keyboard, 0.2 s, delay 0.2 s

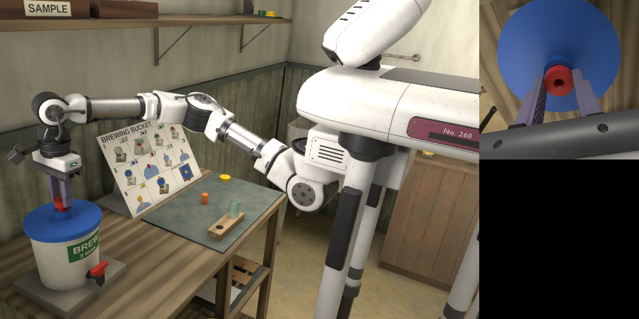R -392 473 791, 0 100 0, -88 0 48, 32. Base. Camera 722, 3 39 92, 100 -8 0

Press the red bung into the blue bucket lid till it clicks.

> f12 x32
